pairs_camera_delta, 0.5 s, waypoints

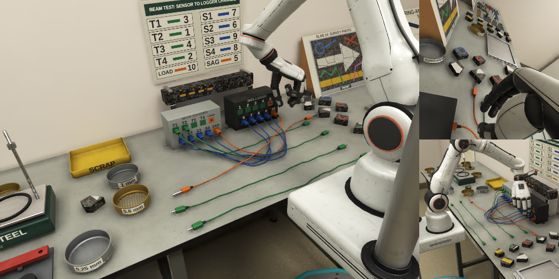R 297 -148 1098, 7 84 53, 100 -9 1, 19, tips 21 46 177, 34 86 178, 9 87 178, -14 57 93, -30 55 85. Base. Camera 539, -9 -87 -49

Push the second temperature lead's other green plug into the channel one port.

position x=+34 y=+19 z=-58 rotation rx=+1.3 ry=+22.0 rz=+11.9 grip=+1 thumb thumb_x=+0 thumb_y=+0 thumb_z=+0 index index_x=+0 index_y=+1 index_z=+0 middle middle_x=+0 middle_y=+1 middle_z=+0 ring ring_x=+0 ring_y=+0 ring_z=+0 little little_x=+0 little_y=+1 little_z=+0 | base forward=+0 left=+0 turn_left=+0.0
